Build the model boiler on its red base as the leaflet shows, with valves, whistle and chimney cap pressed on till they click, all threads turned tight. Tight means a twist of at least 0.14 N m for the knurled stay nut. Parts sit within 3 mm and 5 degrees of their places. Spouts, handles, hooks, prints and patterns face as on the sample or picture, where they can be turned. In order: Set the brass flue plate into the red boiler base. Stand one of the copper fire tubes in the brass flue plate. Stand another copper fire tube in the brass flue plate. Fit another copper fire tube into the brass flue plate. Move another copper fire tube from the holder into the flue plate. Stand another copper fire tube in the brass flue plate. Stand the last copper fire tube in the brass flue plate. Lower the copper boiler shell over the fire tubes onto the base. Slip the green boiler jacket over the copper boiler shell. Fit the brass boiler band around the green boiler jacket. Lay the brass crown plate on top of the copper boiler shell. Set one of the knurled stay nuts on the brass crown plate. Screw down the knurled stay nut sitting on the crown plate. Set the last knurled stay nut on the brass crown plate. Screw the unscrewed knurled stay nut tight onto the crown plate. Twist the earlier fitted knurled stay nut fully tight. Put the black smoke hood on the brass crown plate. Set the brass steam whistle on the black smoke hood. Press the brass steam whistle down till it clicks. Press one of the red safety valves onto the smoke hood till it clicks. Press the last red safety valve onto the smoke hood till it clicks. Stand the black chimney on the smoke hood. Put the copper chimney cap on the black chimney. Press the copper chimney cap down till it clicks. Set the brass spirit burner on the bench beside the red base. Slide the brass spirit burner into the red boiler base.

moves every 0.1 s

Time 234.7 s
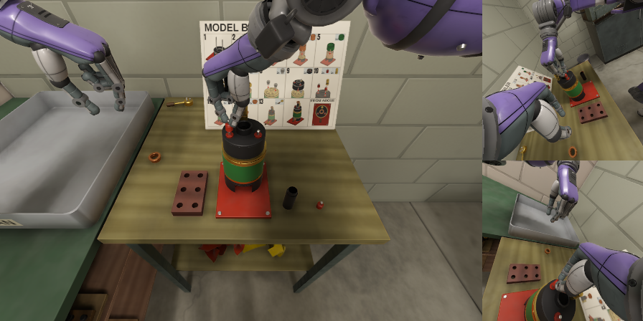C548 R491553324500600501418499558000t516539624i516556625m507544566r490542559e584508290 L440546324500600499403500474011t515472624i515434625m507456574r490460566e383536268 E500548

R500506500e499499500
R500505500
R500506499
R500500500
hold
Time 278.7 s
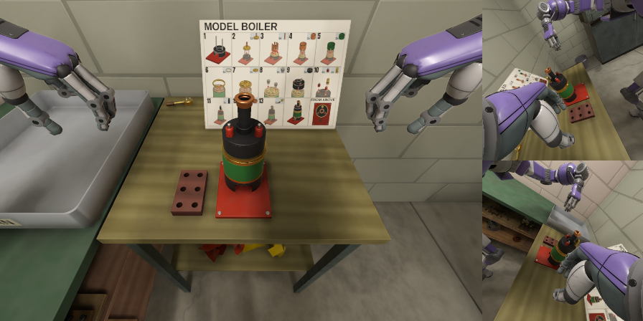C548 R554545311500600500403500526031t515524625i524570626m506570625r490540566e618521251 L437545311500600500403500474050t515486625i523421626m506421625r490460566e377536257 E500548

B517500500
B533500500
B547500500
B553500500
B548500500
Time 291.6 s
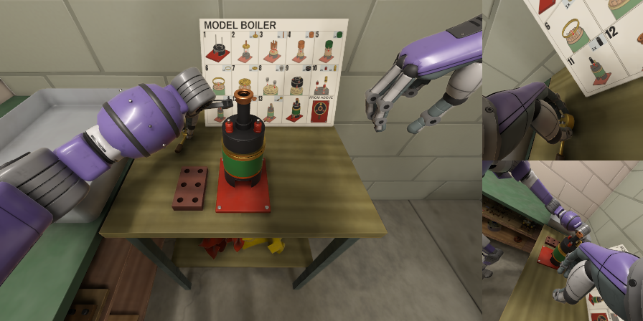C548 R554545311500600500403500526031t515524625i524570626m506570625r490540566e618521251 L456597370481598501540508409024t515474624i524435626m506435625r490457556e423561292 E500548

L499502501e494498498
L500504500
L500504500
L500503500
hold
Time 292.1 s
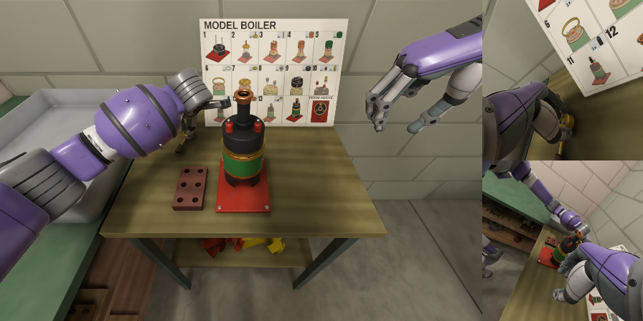C548 R554545311500600500403500526031t515524625i524570626m506570625r490540566e618522251 L456598370482598501540508409024t515474624i524435626m506436624r490457556e422561292 E500548

L500500500
hold
L500500500
hold
hold
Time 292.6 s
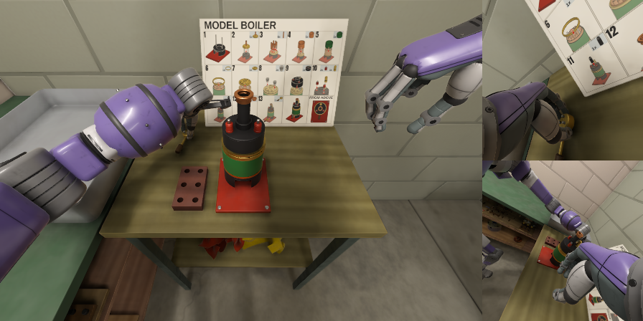C548 R554545311500600500403500526031t515524625i524570626m506570625r490540566e618522251 L456598370482598500540508409024t515474624i524435626m506436624r490457556e422561292 E500548

hold
Lt501486497i498511497m500503500
Lt500494499i499505499m500501500
Lt500501500i500499500m500500499
Lm500499500
Lt500501500i500498500m500498500
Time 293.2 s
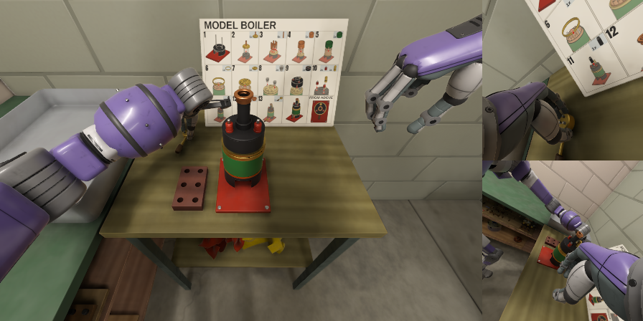C548 R554545311500600500403500526031t515524625i524570626m506570625r490540566e618521251 L456598370482598500540508409027t515476624i524433626m506435624r490457556e422561292 E500548

Lt500502500i500498500m500497501
Lt500504500i500495500m500495500
Lt500504500i500494500m500494501r500502505
Lt500502500r500501505
Lr500500506
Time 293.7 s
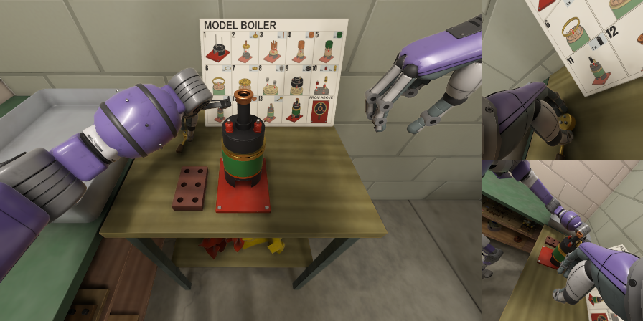C548 R554545311500600500403500526031t515524625i524570626m506570625r490540566e618521251 L456598370482598500540508409038t515480624i524426626m506428625r490459560e422561292 E500548

Lm500499500r500501505
L500494500r500501505
L500487500500501500500r500501503
L500484500500503499500
L499489500500506499500t500501500m500498500
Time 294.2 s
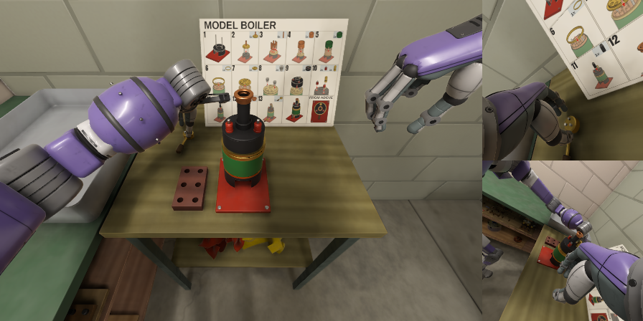C548 R554545311500600500403500526031t515524625i524570626m506570625r490540566e618521251 L456594370483599501537507407039t515480624i524426626m506427625r490460566e421559293 E500548

L499494500500511499500t500502500i499498500m500497500
L500498499500516500500
L500500499499519499500
L500499500499520499500
L499499500499520499500
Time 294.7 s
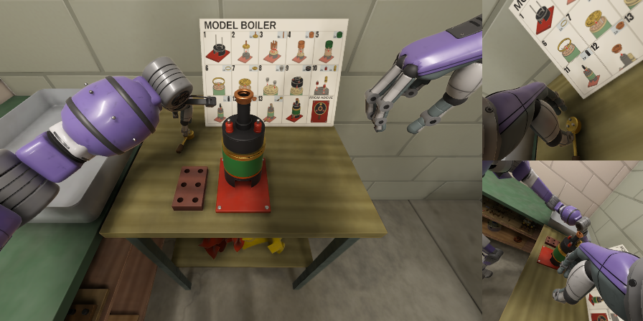C548 R554545311500600500403500526031t515524625i524570626m506570625r490540566e618522251 L456593370485599505508506401043t515482624i523424626m506424625r490460566e414559289 E500548

L499500500500520499500
L499500499500520499500e484496492
L500500499499520499500
L500500500499520499500
L499500500499520499500
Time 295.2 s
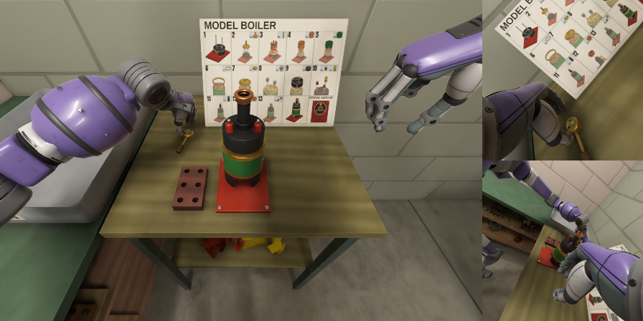C548 R554545311500600500403500526031t515524625i524570626m506570625r490540566e618522251 L456593370489599509473505404043t515482624i523424626m506424625r490460566e407557286 E500548

L499500500499520500500
L500499500499519500500
L500500500499520499500
L499500500499520499500
L499500500499520500500
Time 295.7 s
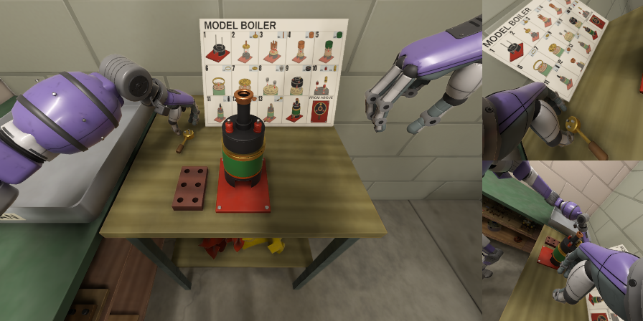C548 R554545311500600500403500526031t515524625i524570626m506570625r490540566e618522251 L456593370492599510442504419043t515482624i523424626m506424625r490460566e404556284 E500548

L500499500499520500500
L500499500499520500500
L500499500499520500500
L500500500499520500500
L500500500499520500500
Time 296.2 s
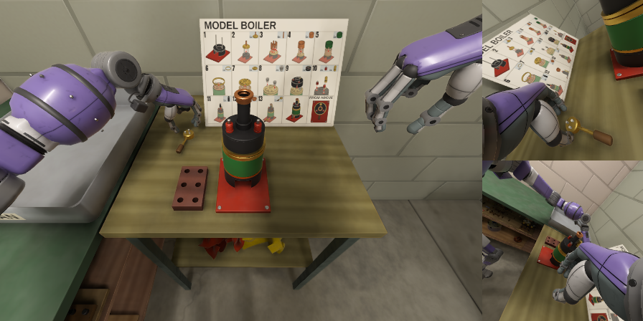C548 R554545311500600500403500526031t515524625i524570626m506570625r490540566e618522251 L456592370496599511417503444043t515482624i523424626m506424625r490460566e406554286 E500548

L499500500499521501500
L499500500500521501500
L500500500500520501500
L500500500499520501500
L500499500499519501500
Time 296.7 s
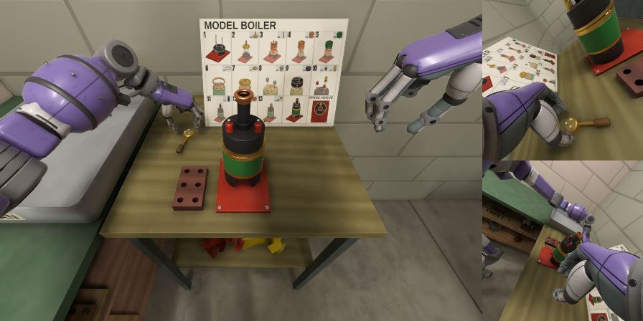C548 R554545311500600500403500526031t515524625i524570626m506570625r490540566e618522251 L456592370499599510403501477043t515482624i523424626m506424625r490460566e413552292 E500548

L500500500499518501500
L500501500500513501500
L500502499500507500500
L499502499500503500500
hold
